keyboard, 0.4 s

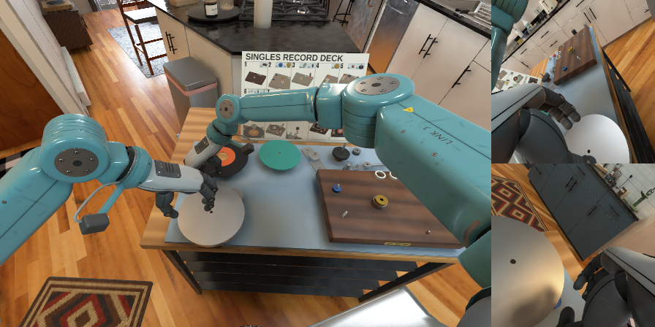R -115 488 371, 1 100 -1, -94 1 -35, 17, tips 17 24 106, 17 69 108, 6 44 74. L -111 387 221, -1 100 1, -93 -1 -38, 50, tips 15 -15 124, 24 -80 125, 6 -79 125. Base. Head -18 49. Camera 559, 0 75 66, 100 0 0

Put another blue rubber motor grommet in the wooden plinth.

R> a21 f27 w4 q2 L> x1
